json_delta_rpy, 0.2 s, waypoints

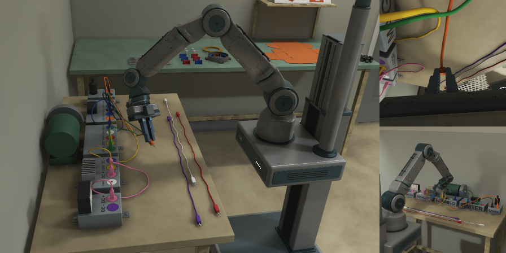R 555 21 879, -17 57 -81, -87 -46 -15, 11. Base. Camera 715 1209 1580, -22 -85 -48, -97 22 5

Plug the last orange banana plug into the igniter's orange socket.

{"arm": {"position": {"x": 3.8, "y": -12.4, "z": 39.6}, "rotation": {"roll": -5.3, "pitch": -6.7, "yaw": 5.3}, "grip": 0.00}}
